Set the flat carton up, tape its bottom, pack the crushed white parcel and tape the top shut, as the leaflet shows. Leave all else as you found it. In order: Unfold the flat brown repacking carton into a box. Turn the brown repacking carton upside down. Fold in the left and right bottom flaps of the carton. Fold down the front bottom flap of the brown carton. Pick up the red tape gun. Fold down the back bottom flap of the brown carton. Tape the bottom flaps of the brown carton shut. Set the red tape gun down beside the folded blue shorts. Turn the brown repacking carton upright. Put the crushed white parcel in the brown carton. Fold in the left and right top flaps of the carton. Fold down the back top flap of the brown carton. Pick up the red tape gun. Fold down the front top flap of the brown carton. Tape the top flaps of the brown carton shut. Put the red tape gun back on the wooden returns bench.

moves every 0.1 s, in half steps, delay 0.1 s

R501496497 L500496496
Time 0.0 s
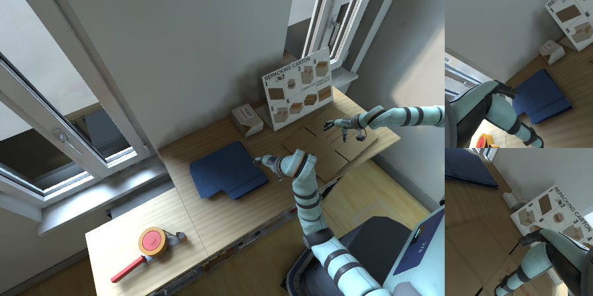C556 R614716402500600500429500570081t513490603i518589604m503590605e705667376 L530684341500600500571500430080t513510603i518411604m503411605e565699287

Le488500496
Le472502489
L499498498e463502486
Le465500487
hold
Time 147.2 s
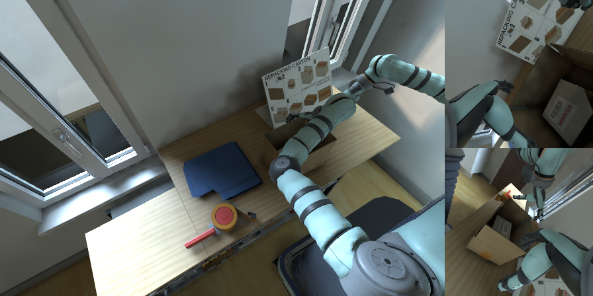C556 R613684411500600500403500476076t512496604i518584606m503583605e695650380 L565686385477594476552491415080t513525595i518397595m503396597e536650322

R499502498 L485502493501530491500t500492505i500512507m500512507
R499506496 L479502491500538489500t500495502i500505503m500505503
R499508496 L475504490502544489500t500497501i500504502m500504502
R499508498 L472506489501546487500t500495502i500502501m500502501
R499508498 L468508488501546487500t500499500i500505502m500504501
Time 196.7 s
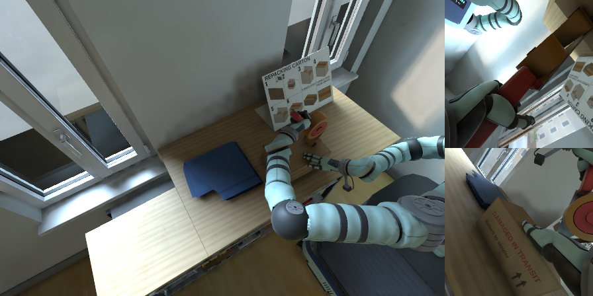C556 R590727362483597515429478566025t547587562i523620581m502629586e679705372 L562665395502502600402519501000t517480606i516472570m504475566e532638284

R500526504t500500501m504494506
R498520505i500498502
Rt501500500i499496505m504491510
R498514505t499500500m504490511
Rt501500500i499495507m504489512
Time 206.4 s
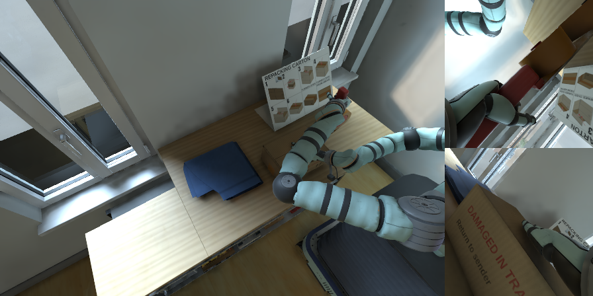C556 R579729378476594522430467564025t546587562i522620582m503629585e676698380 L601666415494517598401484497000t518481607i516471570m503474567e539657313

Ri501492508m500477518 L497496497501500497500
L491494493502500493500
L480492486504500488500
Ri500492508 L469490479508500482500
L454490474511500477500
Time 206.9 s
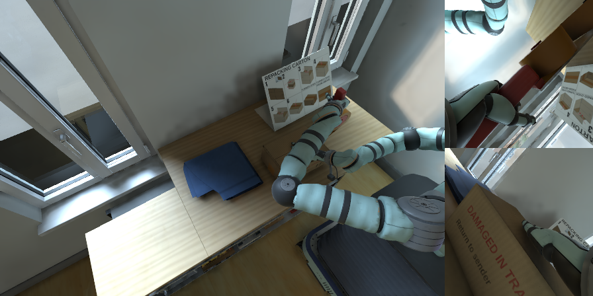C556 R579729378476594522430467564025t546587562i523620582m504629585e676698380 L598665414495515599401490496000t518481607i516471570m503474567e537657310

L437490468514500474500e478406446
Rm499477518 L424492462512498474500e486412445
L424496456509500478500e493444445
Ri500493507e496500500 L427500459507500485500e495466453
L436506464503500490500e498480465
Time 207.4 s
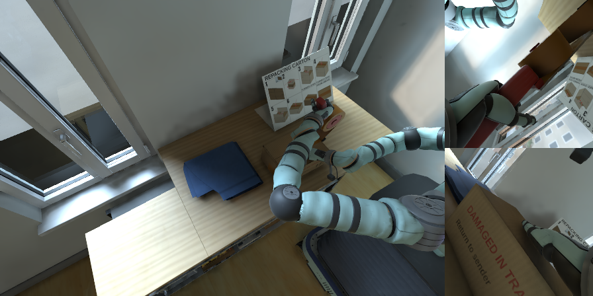C556 R579729378476594522430467564024t546587562i523620582m504629586e676697380 L580663404496504600401513496000t518481607i516471571m503474567e533641295

L445506473500500496500t496496500e499486468
Re497500497 L456502478500500500500t493496500e500486477
R506512498 L465504481500500500500t490495499e500492483
R506508498 L467506485500500500500t490493499e500498483
R504498500 L472500489t490492498e500494489
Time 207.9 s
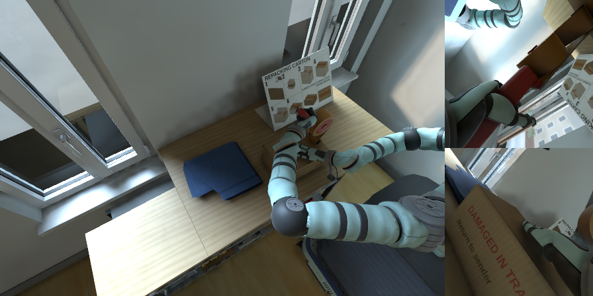C556 R579729378476594522430467564025t546587562i522620582m503629585e676698380 L566664396496502600402521496000t516482607i517471571m503474567e532638286

R506490498 L484500491t492493499e500494496
R510482492 L495502493500500504500
R515476484493500494500i500498502m499480514 L501500497
R523476470493500492500i500504496
R532478454492500490500i500506494
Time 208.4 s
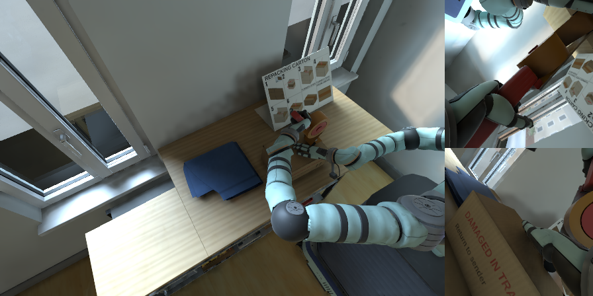C556 R580725377478596520430471565015t546587562i523614588m503617597e676698380 L561664394497502600403522496000t511482607i517471571m503474567e532637283

R536488446493500492500i500505494m501494503e505522473
R536500446493500492500i500503496m501499500e507524472
R529514457493500494500m501502499e508520476
R519524472496500495500m501502499e509516484
R512532485m502499501e506508493
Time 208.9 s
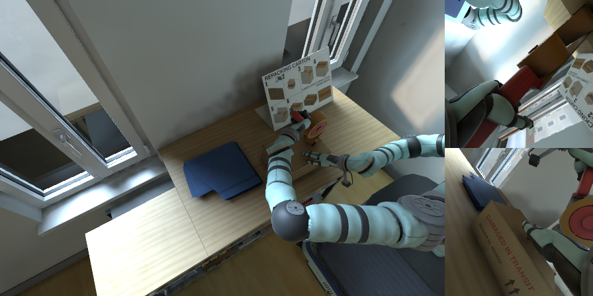C556 R588723365484598515428478566018t546587562i523620581m502616597e678704374 L561664394497502600403522496000t511482607i517471571m503474567e532637283

R506536493497500497500m503496503e504504500
R502534499m503496504
R499528503m504494507
R499522503i500500501m504493508
Rm505491510
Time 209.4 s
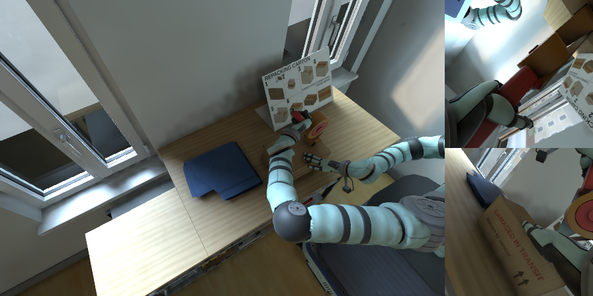C556 R590729362482597517429476566028t546587562i523623578m501632581e680705373 L561664394497501600402522496000t511482607i517471571m503474567e532637284

hold
Ri499494507m505489512
Ri499494508m505488513
Ri499493508m505488514 L496502500
R499514503i499493508m505487514 L488502496
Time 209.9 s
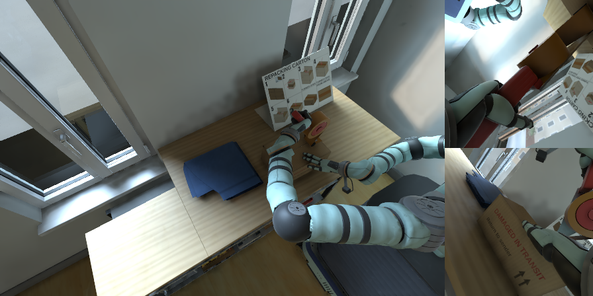C556 R590729363481597517429475566029t546587562i523624577m503633580e680706373 L561664394497502600402522496000t511482607i517471571m503474567e532637284

Ri499492509m505487515 L478502491499500503500
Ri499493508m505486515 L467502485501500502500
Ri499493508m505486516 L456504478501500502500
Ri499492509m505484517 L446504475
L443504474501500502500
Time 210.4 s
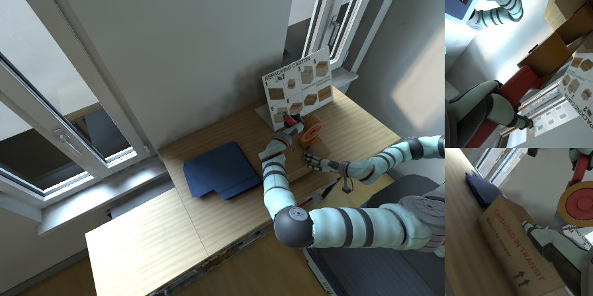C556 R590729363481597517429474566028t546587562i523623578m503633581e680706373 L552664389497501600403523496000t511482607i517471571m503474567e533636280

Ri499492509m505481519 L443506472
Ri499491509m505480519 L441504473501500502500
Ri499491510 L442504475
Rm505480519 L442504475501498502500
Rm505479518 L441504473
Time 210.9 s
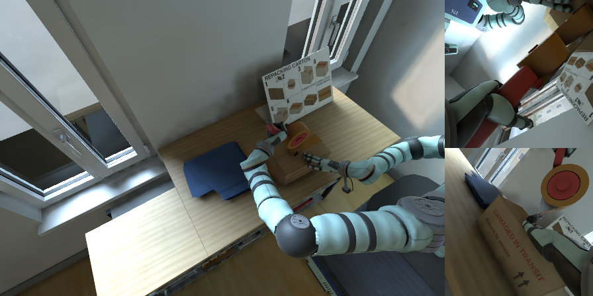C556 R589729363481597518429474566027t546587562i523622579m503632583e680706373 L537665381497500600403525497000t511482607i517471571m503474567e533636276

Ri498490510 L443504472501500502500e500500500
Rm505479518 L443504474501500502500e499502503
Ri498490510m505479518 L447504477501500502500e499506503
Ri498490510m506479518 L454502479502500499500e498508505
Ri498490510m506478518 L465502485503498497500
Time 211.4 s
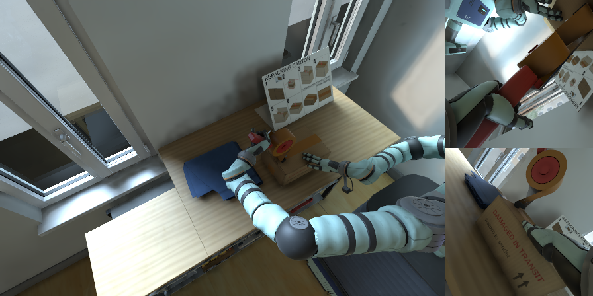C556 R589729363480596518430474566026t546587562i523621580m503631583e680706374 L522666373497499600404528498000t511482607i517471571m503474567e533637275

Rm506478519 L476500492508498493500
Ri498490511 L486496497513498484500
Rm506477519 L494492500517500477500
L499492503519500472500t508494500
Rm506476519 L498492501522498466500t513495500
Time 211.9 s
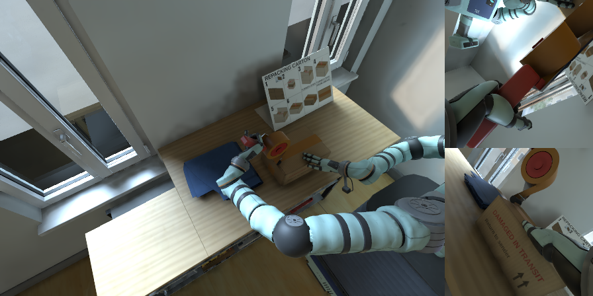C556 R589729363480596518430473566026t546587562i523621581m503630584e680706374 L517665371496489599410543501000t508482607i516472570m503473567e532641277

Ri498489510m506476519 L498492501521498465500t515495500
Ri498490509m506476519 L498492501521498465500t511496500i500501497
Ri498490509m506476519 L497492499523496464500t504496500
L495492498523496464500t496495500m500501492
Ri498490509 L492490496520496467500e499520513
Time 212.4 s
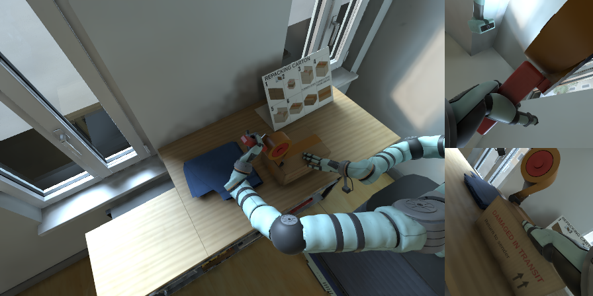C556 R589728363480596518430473566025t546587562i523620581m503630584e680705374 L515663371487472595429569511000t521483608i517472569m503473568e532648279

Rm506475520 L490490495517496470500e499516509
L490490495513498476500t499494500e501510502
L490490495509498484500t499494500e500506504
L492490496505498490500t499493500
Ri498490510m506474520
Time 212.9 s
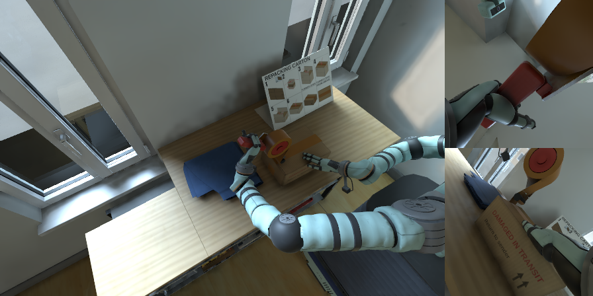C556 R589728363480596518430473566025t546587562i523620581m504630585e680706374 L512660369478464591443580519000t514485608i516472569m503472568e532652280

L502496499500500496500
hold
Ri498490509
Rm506473520 L490500497501500497500
L478502493
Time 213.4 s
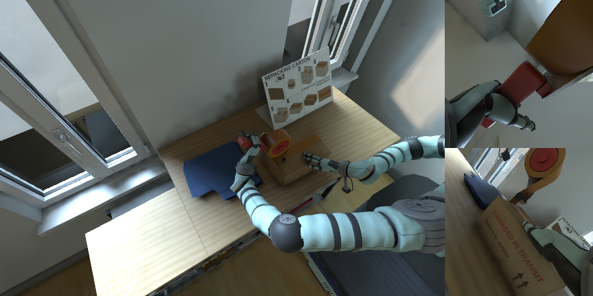C556 R589728363480596518430473566025t546587562i523620582m504630585e680705374 L512660369478464590444581519001t512486608i516472569m503472568e532652280

L467516486502498499500
Ri497490509m505473520 L458532479504496499500
L461542482
L475548490503498497500
Ri497491509 L493540498504496494500
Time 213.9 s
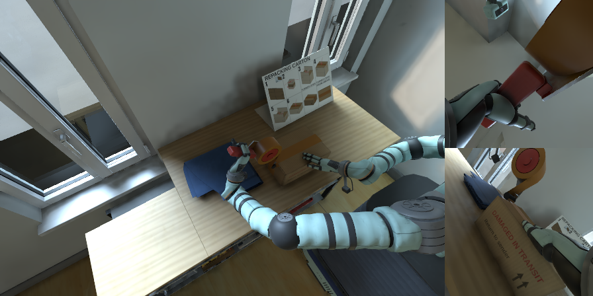C556 R589728363480596518430473566025t546587562i522620582m503629585e680705374 L503668364477461589443580520001t512486608i516472569m503472568e533659283

L508528504507496489500
Ri498490509m506473520 L511512507510498481500
Ri498491509 L508500505511498479500
L506494504510498481500
L503496501509500484500
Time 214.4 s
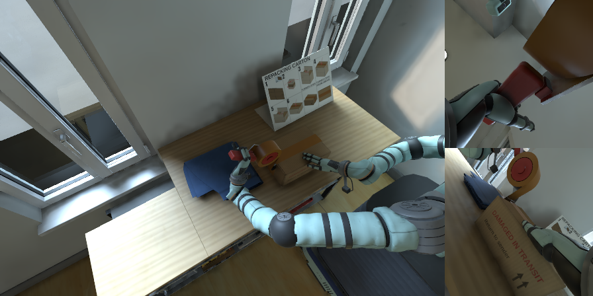C556 R589728363480596518430473566025t546587562i522620582m504629585e680705374 L503674365471457586452584525002t511486607i516472569m503471569e534666286

L503498501506500487500t505491500
Lt508491501e498498507
Rm506472521 L503496503t510492501
Ri498491508 Lt512492501
Lm500503489
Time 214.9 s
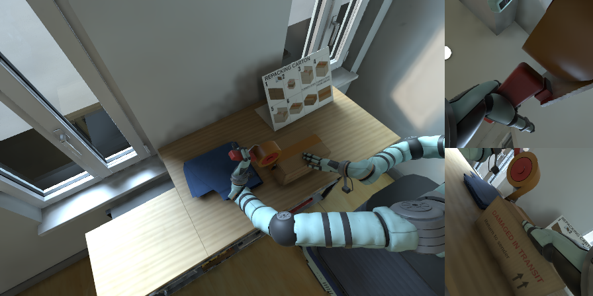C556 R589728363480596518430473566025t546587562i522620582m504629585e680705374 L503674365470457585454585527003t510487607i516472569m503471570e534666287

L503498503
Ri498492508 L503504503505500490500
L503512501
L501518502504500488500
L501524502505500485500
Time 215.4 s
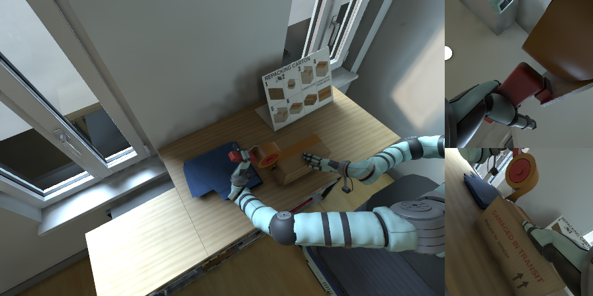C556 R589728363480596518430473566025t546587562i522620582m504629585e680705374 L503676364470456585455585528001t515486608i516472569m503471570e535668287

Rm506471521 L501528502506498487500
L499520503504498492500
L496506501499500496500
L497480499495500504500
L497448499492500514500
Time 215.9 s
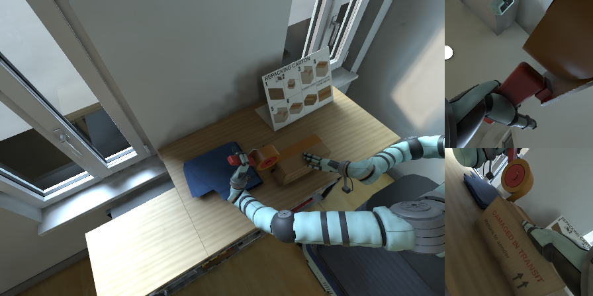C556 R589728363480596518430473566025t546587562i523620582m504629585e680705374 L502681364470457585454585527001t516486608i516472569m503471569e537673290

R504518499i497492508 L501416502488500519500t498492500
R504514499m505470521 L506392504485500523500t494492499e479402461
R503500497i497493507 L518376508486500525500t492491499e485396459
R502482495m505471520 L530368512487500524500e495398457
R504468492490500489500i498494505m505474517e482490496 L538376516488500519500t499494500e503414463
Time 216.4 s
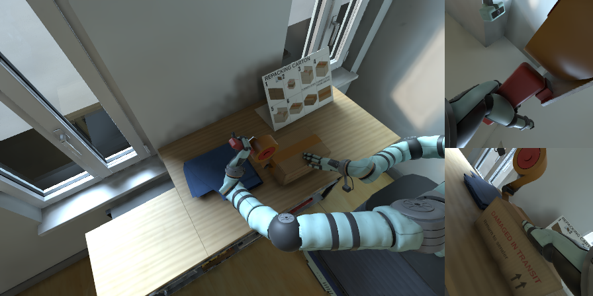C556 R589726363482597517429475566021t546587562i521617586m504625589e680706373 L504655366479461590436575517000t511483607i516472569m503472569e532653281

R507458489493500492500i500501499m504474515e478482504 L542392514489500517500t505496501e506432470
R505460492i502506494m502481510e480480509 L536418510492502514500
R504468494i502507493m500492504e484482508 L526442507495502508500
R503480497i502505495m497514493e489488506 L515466505
R502492499m496524486 L507486502498500501500
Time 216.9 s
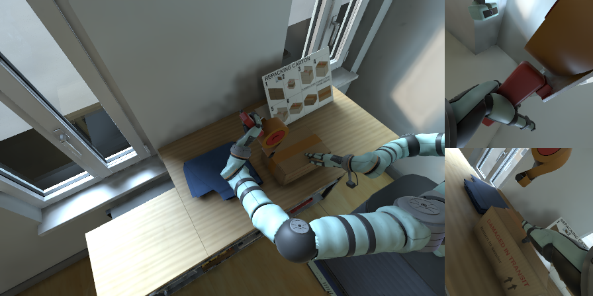C556 R590717362485598514428480567009t546587562i522619583m509599606e676702375 L512634370484465592426567512001t512486608i517472569m503472569e533636273

Rm496523485
Rm497513489
Rm498507493
Rm499505494
L506494500
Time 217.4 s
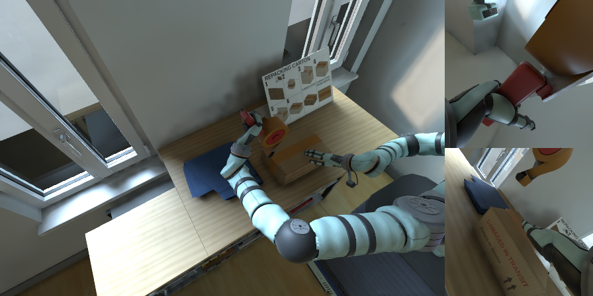C556 R589717362486598513428480567023t546587562i523621581m504626589e675702375 L512633370484466593426566512001t513486608i517472569m503472568e534635272

R504498500 L507494502
L507494502
hold
hold
hold
B500502500
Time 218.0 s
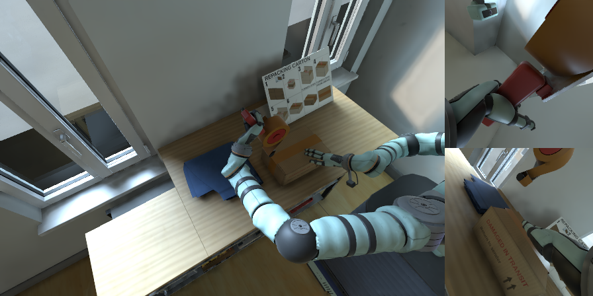C556 R590717362486598513428480567025t546587562i523621581m504628585e676702375 L513633370484466593426566512001t513486608i517472569m503472568e534635272

B500508500
B500515500
B500523500
B499530501
B499537501
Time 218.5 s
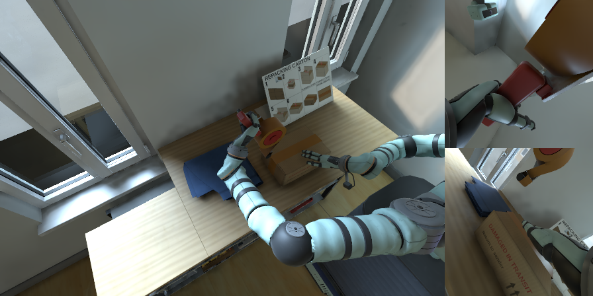C556 R585717359485598513428480567025t546587562i523621581m504628585e670702372 L509633368484466593426566511001t513486608i517472569m503472568e528635270

B500543500
L503496497500502500500 B500548500
B499553501
B499557501
B499562501
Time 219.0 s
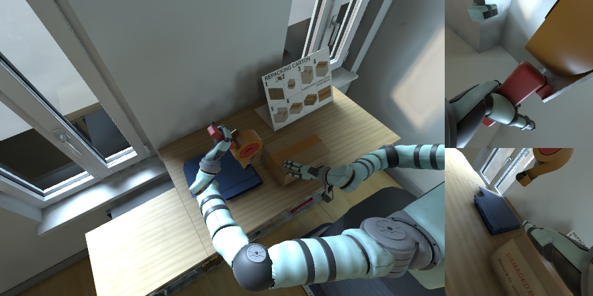C556 R563717347486598513428480567025t546587562i523621581m504628585e648702360 L486633356485466593425566512001t513486608i517472569m503472568e507635258

R501498497 B499565501
B499567501
B499568501
B499568501
B499569501
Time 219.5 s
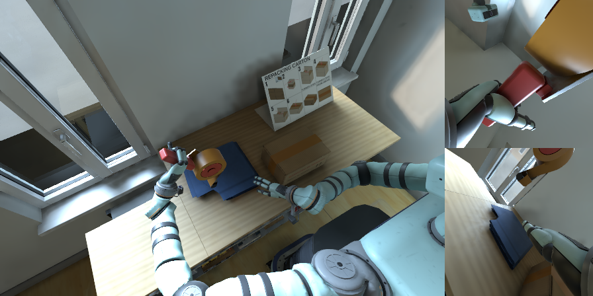C556 R531718330486598513428480566025t546587562i523621581m504628585e617702343 L454633337484466593425566512001t513485608i517472569m503472568e475635240

B500568501
B500566501
B499563501
B499560501
B499556501
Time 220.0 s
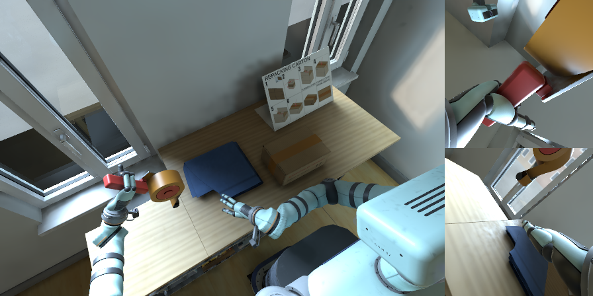C556 R498718312486598513428481566025t546587562i523621581m504628585e584702326 L422634320484466593425566511001t513485608i517472569m503472568e443635222

B499551501
B500546500
B500540500
B499534501
B499527501
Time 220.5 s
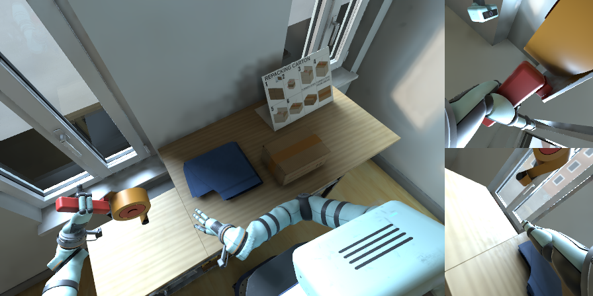C556 R474718299486598513427480566025t546587562i523621581m504628585e561702313 L398633306484466592425566511001t513485608i517472569m503472568e420635209

L508492499 B500520500
B500513500
hold
hold
hold
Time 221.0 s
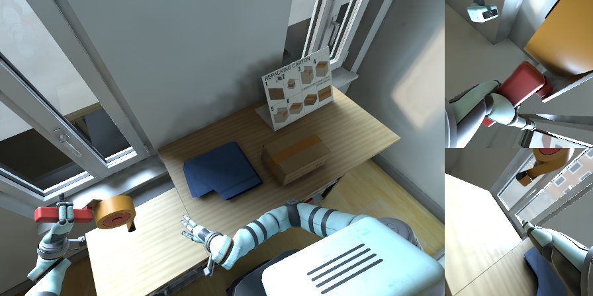C556 R466718294486598513427481566025t546587562i523621581m504628585e552702308 L389634301484466592425566511001t513485608i517472569m503472568e411635204

hold
hold
hold
hold
hold
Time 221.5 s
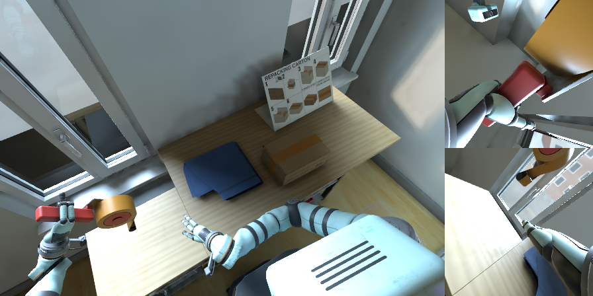C556 R466718294486598513427480566025t546587562i523621581m504628585e552702308 L390633301484466592425566511001t513485608i517472569m503472568e411635204

hold
hold
hold
hold
hold
